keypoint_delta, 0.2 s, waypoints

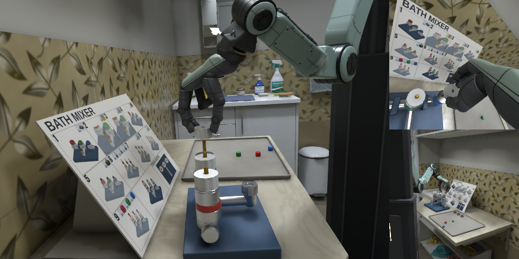R 10 139 625, 0 100 0, -83 0 56, 36, tips 19 28 148, 31 83 150, 8 83 150, -13 51 67. Base. Camera 337, -2 23 97, 100 7 0

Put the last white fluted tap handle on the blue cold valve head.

R500501500487500509512500492t501513497i499494499m500494498r500499501 B500500500
